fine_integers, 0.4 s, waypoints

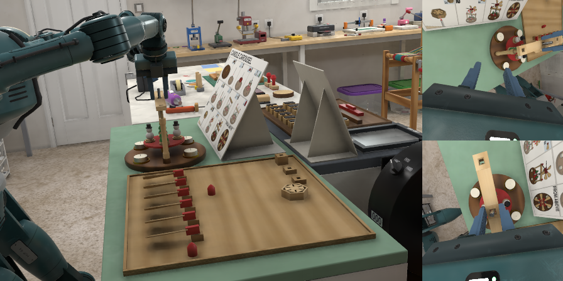R 452 158 192, 0 34 -94, 100 -1 0, 27. L 434 381 213, 25 -51 -82, -44 -82 37, 48. Base. Camera 429 -1167 450, 12 95 -29, 99 -14 -8
45218,15837,19241,-20436,-20228,-3521,2678,43374,38140,21266,25677,-5239,4921,4832,0,0,0

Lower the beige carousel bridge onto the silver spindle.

45227,15845,17379,-20428,-20232,-3526,1555,43349,38159,21255,25677,-5239,4920,4832,3,5,1
